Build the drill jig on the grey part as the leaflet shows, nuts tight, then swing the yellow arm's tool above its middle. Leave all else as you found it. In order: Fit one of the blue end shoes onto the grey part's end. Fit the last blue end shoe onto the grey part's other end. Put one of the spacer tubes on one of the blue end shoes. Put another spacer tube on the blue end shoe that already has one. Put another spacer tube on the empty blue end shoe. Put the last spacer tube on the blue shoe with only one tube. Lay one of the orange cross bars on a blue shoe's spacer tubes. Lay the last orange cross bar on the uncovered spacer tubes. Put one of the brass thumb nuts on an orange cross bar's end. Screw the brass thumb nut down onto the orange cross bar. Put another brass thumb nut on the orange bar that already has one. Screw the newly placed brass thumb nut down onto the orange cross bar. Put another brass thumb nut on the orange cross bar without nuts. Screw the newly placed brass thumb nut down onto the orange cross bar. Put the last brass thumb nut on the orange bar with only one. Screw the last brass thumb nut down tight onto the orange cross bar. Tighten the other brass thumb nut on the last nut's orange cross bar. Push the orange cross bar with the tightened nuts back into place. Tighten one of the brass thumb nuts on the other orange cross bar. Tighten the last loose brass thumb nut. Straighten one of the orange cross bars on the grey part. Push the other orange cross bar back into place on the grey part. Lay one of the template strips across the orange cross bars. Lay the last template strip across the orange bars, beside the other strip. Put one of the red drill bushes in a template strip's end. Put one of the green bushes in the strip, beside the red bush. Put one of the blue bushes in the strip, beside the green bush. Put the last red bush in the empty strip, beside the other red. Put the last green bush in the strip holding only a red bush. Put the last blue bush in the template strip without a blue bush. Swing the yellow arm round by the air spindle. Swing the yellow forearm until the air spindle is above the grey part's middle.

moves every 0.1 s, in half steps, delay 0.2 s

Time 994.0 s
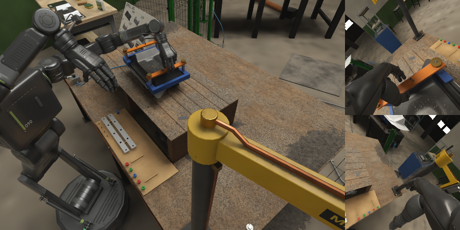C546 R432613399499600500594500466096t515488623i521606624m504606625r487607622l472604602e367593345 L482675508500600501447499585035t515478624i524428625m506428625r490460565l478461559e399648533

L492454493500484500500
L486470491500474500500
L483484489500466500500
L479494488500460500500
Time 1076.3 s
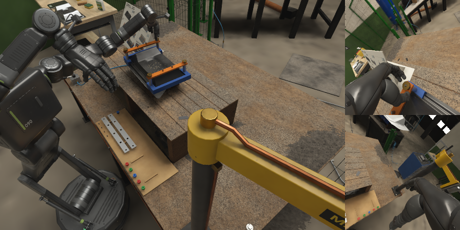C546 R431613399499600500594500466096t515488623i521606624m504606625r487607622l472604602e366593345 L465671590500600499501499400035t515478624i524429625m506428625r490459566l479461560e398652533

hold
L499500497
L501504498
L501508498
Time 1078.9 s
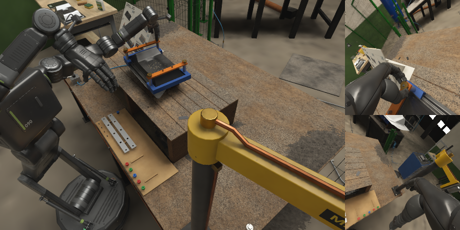C546 R431613399499600500594500466096t515488623i521606624m504606625r487607622l472604602e367593345 L465674590500600500502500400018t515469624i524437625m506435625r490459557l478459552e398653533

L496498499500534500500
L496496499500534500500
L497496497500534500500
L497498497500534500500
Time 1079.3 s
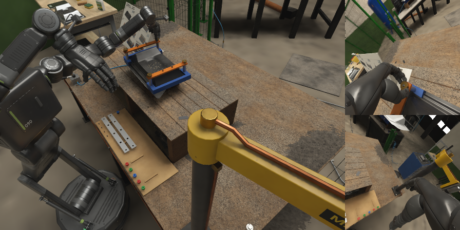C546 R431613399499600500594500466096t515488623i521606624m504606625r487607622l472604602e367593345 L465674590500600500481500402018t517469624i524437625m506436624r490458556l478458551e392655537

L497498497500536500500t499485495i499506498m500507497r500499500
L497496497500536500500t498489497i499504499m500505498e461482524
L497496497498534499500
L496498499498534499500t498488497
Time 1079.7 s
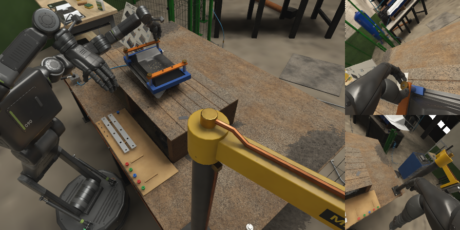C546 R431613399499600500594500466096t515488623i521606624m504606625r487607622l472604602e367593345 L465674590499600501458500409018t517469624i523437625m506435624r490457556l478458551e385653542

Re502502505 L497498497498534499500e474486514
L498496495501534498500t499488496
L497496497501534498500t499489497
L496498499500534500500
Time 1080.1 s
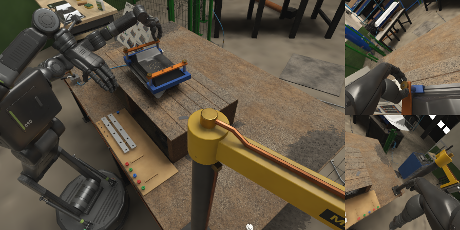C546 R431613399500600500594500466096t515488623i521606624m504606625r487607622l472604602e367593345 L465674590499600500437500422019t516469624i523436625m506435625r490457556l478458551e380650545

L496498499500534500500
L497498497500534500500
L497498497500534500500
L497496497500534500500
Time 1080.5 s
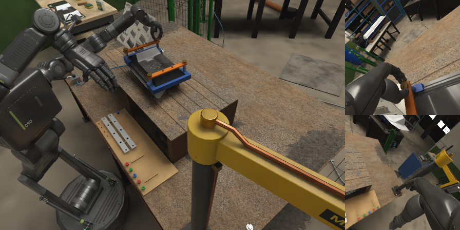C546 R431613399499600500594500466096t515488623i521606624m504606625r487607622l472604602e367593345 L465674590500600500421500439019t516469624i523437625m506435624r490457556l478458551e380654545

L496496499500534500500
L495498496500534500500t497489496i500504499
L497498497500534500500
L497498497500534500500
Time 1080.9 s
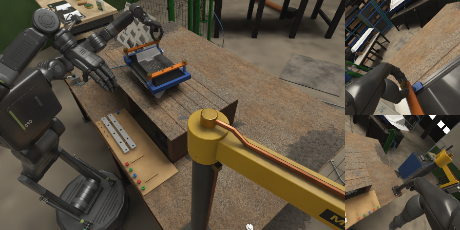C546 R431613399500600500594500466096t515488623i521606624m504606625r487607622l472604602e367593345 L465674590499600500408499460018t517469624i523437625m506435624r490457556l478458551e380652545

L494496498500530500500
L494496498501526498500t497487496m500506498
L497496497500522500500t498485495i499505498m500508497
L498496495500514500500t498483494i499506498
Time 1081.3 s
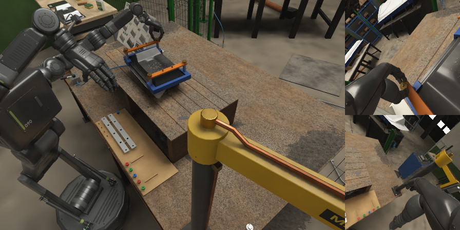C546 R431613399500600500594500466096t515488623i521606624m504606625r487607622l472604602e367593345 L465674590500600500402500480018t516469624i524437625m506435624r490457556l478458551e381649544

L498496493
hold
Lt497484494
Lt497485495
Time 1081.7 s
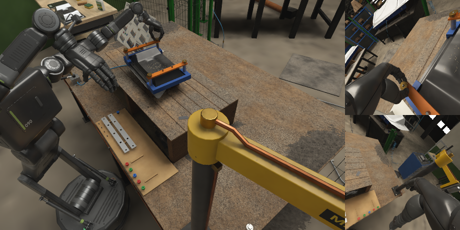C546 R431613399500600500594500466096t515488623i521606624m504606625r487607622l472604602e367593345 L465674590499600500401499486018t517469623i524437625m506436624r490457556l478458551e383649543

Lt499493498i500502499m500503499
Lt501500500i500499500m500499500
Lt500501500
L496498494500498500500t499501500i500498500m500498500
Lt499502500i500498500m500498500
L495498496t499503500i500496500m500496500
L496494499t499506500i500494500m500496500r500500503l500502504
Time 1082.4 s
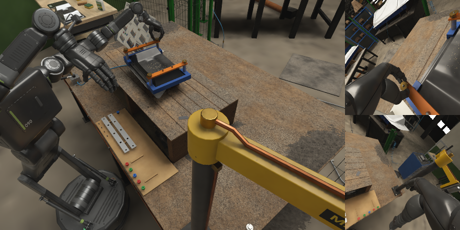C546 R431613399499600500594500466096t515488623i521606624m504606625r487607622l472604602e367593345 L465674590500600500401500485022t517472624i524436625m506434625r490457556l478458551e383649543

L496490499i500495501m500496501r500501504l500501503
L496488499500490500500r500502507l501502506
L496488499500476500500t499502500i500498500r500501504l501500503
L495492496500468500500i500499500r500499503l500500503
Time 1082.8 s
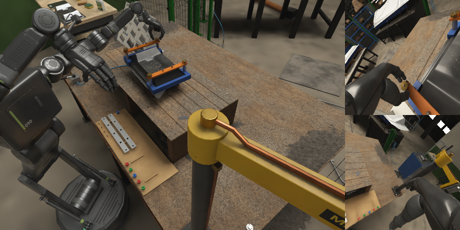C546 R431613399500600500594500466096t515488623i521606624m504606625r487607622l472604602e367593345 L465672590500600500401500485033t516477624i524429625m506429625r490458559l478460554e384649543

Re504500508 L496494494500470500500r500500502l500500502e476496512
L498496495501472498500
L498498495501470498500
L497500497500464500500r500501501l500500501
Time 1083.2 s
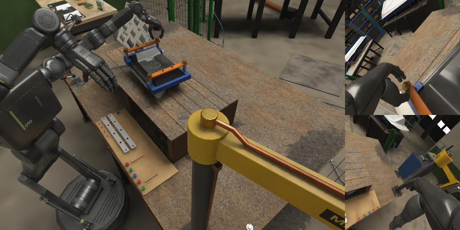C546 R431612399500600500594500466096t515488623i521606624m504606625r487607622l472604602e367593345 L465671591499600500406499465035t515478624i524428625m506428626r490459564l478460558e379649545

L497498497500462500500
L497496497500464500500r500500502
L497498497500464500500r500500501
L497498497502464501500
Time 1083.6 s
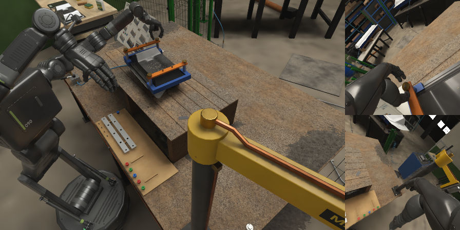C546 R431613399499600500594500466096t515488623i521606624m504606625r487607622l472604602e367593345 L465671590500600500418500443035t515478624i524428625m506428626r490460565l478460559e380652545

L497498497502464501500
L495498496500464500500e509490499
L494498498500462500500
L497498497500462500500
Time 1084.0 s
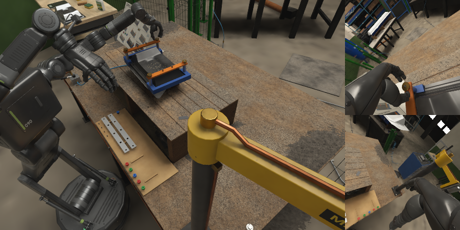C546 R431613399500600500594500466096t515488623i521606624m504606625r487607622l472604602e367593345 L465671590499600501435500424035t515478624i524428625m506428626r490460566l478460559e379648545

L499498497500462500500
L500498496500464500500
L500498496500464500500
L497498497502464501500
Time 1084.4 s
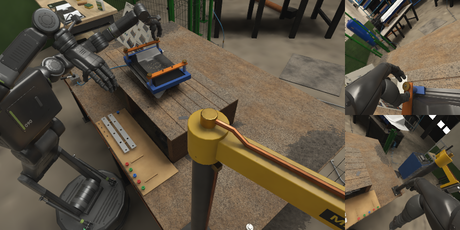C546 R431613399500600500594500466096t515488623i521606624m504606625r487607622l472604602e367593345 L465671591500600500457500409035t515478624i524428625m506428626r490460566l478460559e386653541

L497498497502464501500
L496498499500462500500
L497498497500462500500
L497498497500466500500
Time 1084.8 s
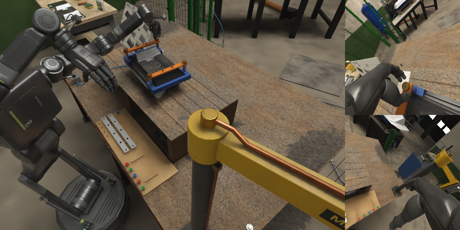C546 R431613399500600500594500466096t515488623i521606624m504606625r487607622l472604602e367593345 L465671590500600500482500402035t515478624i524428625m506428626r490460566l478460559e394653536

L497496497502480501500
L496496499502492501500
hold
hold
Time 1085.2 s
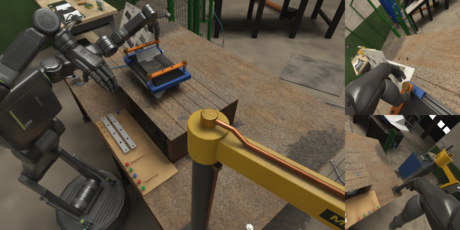C546 R432613399499600500594500466096t515488623i521606624m504606625r487607622l472604602e367593345 L465671590500600500501500400035t515478624i524428625m506428626r490460566l478460559e399652532

hold
L496502499
L496506499498500499500
L496508499
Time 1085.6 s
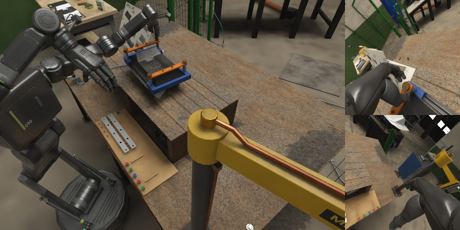C546 R431613399499600500594500466096t515488623i521606624m504606625r487607622l472604602e367593345 L465672590500600501502501400035t515478624i524428625m506428626r490460566l478460559e399652532

L496508499
hold
hold
hold
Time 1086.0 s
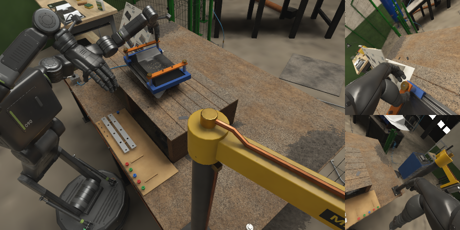C546 R431613399499600500594500466096t515488623i521606624m504606625r487607622l472604602e367593345 L465674591500600500502500400035t515478624i524428625m506428626r490460566l478460559e398653533

Lt500496501i500506500m500506500
Lt500490501i500511500m500511500
Lt500489500i500508500m500506500
Lt500495500i500506500m500506500
Lt500496498i499502499m500503498
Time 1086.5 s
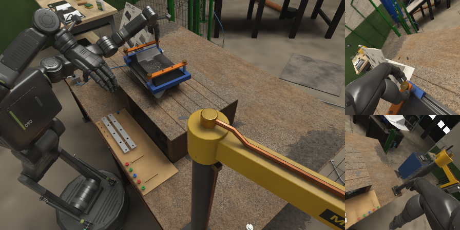C546 R431613399499600500594500466096t515488623i521606624m504606625r487607622l472604602e367593345 L465674591500600500502500400021t515472625i524436626m507436626r490460566l478460559e398653533

Lt501488496i499506498m499507497r500500498l501500498
Lt502481494i498509497m499510496r500500497
Lt502480494m499510496l501500497
Lt502480494i499510497m500510496r500500497
Lr500500497l500500498
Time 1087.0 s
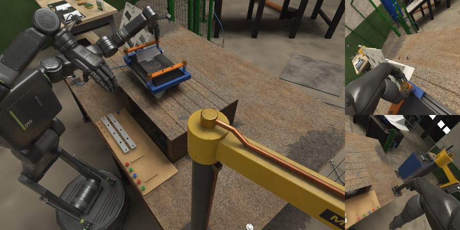C546 R431613399499600500594500466096t515488623i521606624m504606625r487607622l472604602e367593345 L465674591500600500502500400019t515471624i523437625m506437625r490460563l479460556e398653533

Lr500500497l500500498
Lr500500497l500499498
hold
L496496499500502500500i498509497r500499497l500499498
L496498499500512500500
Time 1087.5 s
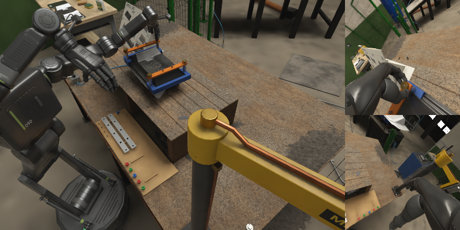C546 R431613399499600500594500466096t515488623i521606624m504606625r487607622l472604602e367593345 L465674591500600500502500400019t515471624i524438625m506437625r491460559l479460554e398653533

L496498499500526500500
L497496497500534500500r499499499l500499499
L497496497500534500500
L499496497501534498500
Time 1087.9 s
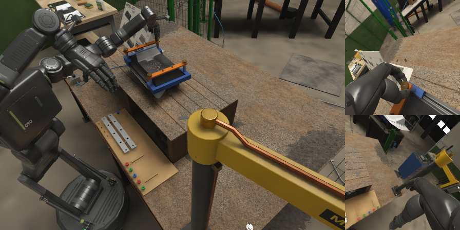C546 R431613399499600500594500466096t515488623i521606624m504606625r487607622l472604602e367593345 L465674591499600500487500401019t517471624i524437625m506438625r490459557l478459552e394654536

L499496497501534498500t498480494i498510497m500508497r500499499l500500499
L497496497500526500500
L497496497500518500500
L499498497498514499500
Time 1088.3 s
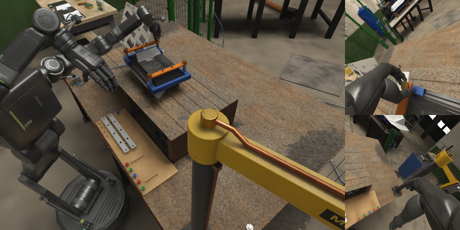C546 R431613399500600500594500466096t515488623i521606624m504606625r487607622l472604602e367593345 L465674591500600500466500406018t518471624i524437625m506439625r490458556l478458551e388654540

L499498497500512500500
L499498497500512500500t496480493r500499500e486490508
L497498497500496500500e503502497
hold
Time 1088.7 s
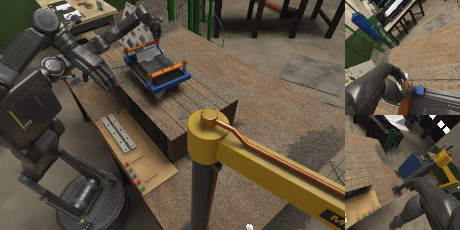C546 R431613399500600500594500466096t515488623i521606624m504606625r487607622l472604602e367593345 L465674591499600500458500409018t518471624i523437626m506439625r490457556l478458551e385653542

hold
hold
Lt496481494m500507497
Lt496479492i499512496m500508496
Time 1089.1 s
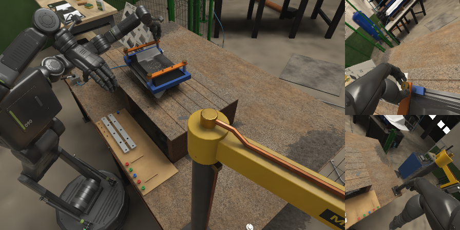C546 R431613399499600500594500466096t515488623i521606624m504606625r487607622l472604602e367593345 L465674591500600500462500408018t517470624i524436626m506439625r490457556l478458551e386654541

Lt496478492m500509496
Lt497478492
Li498512496
Li497512496
Lt498478492
hold
hold
hold
L499498497
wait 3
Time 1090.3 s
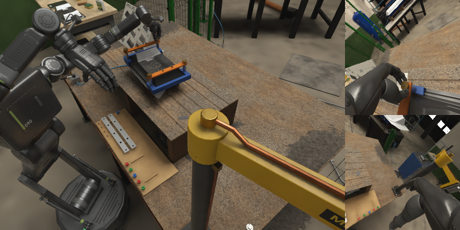C546 R431613399500600500594500466096t515488623i521606624m504606625r487607622l472604602e367593345 L465674591499600500462500408018t515470624i524437625m507439625r490457556l478458551e387654541

L499498497501510498500
L501498496501520498500
L501498498500524500500t499477492i498513496
L499498497500524500500
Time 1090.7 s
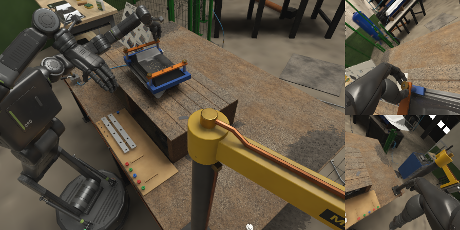C546 R431613399500600500594500466096t515488623i521606624m504606625r487607622l472604602e367593345 L465674591500600500458500409018t515470624i524437625m507439625r490457556l478458551e385653542

L499498497500524500500
L499498497500524500500
L499498497500524500500
L499498497501524498500
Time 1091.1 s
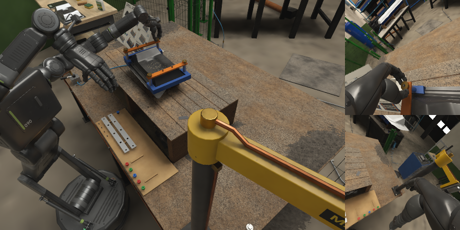C546 R431613399500600500594500466096t515488623i521606624m504606625r487607622l472604602e367593345 L465674591500600500444500417018t515471624i524437625m506439625r490457556l478458551e381652544

L499498497501524498500
L500498496500524500500t498478492i498512496m499507497
L500498496500524500500
L500498496500524500500
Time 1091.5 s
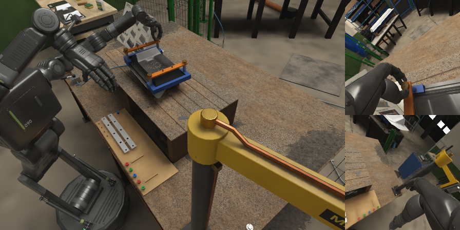C546 R431613399500600500594500466096t515488623i521606624m504606625r487607622l472604602e367593345 L465674591500600500431500427018t516471624i524437625m506439625r490457556l478458551e380653545

L499498497500524500500
L499498497500524500500
L499498497500524500500
L500498496500522500500t495477492i498513496m501507497
